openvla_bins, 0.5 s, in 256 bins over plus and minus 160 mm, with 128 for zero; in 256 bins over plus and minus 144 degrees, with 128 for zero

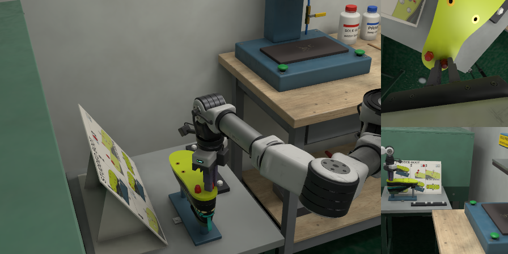R 52 148 1227, 3 86 51, 46 -46 75, 16. Base. Camera 1717, -3 -86 -51

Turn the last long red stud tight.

128 128 128 130 173 155 1 128 128 128
